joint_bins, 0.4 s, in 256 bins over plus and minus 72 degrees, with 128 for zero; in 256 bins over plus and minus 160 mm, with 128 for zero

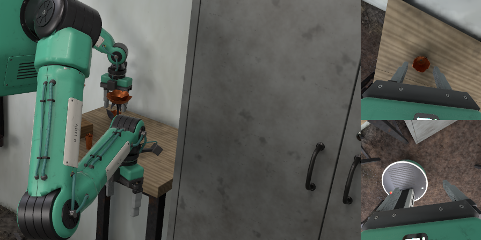R joints -26 29 -18 135 17 -99 33, 248 -246 54, 0 0 -100, 0 -100 0, 110. L joints 79 45 -117 82 -94 55 -110, 605 338 58, 0 -1 -100, 49 -87 1, 64. Torso joints 787. Camera -494 -1278 819, 62 69 -38, 77 -63 10

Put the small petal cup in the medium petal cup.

128 128 128 128 128 128 128 255 127 127 128 127 127 126 127 149 128
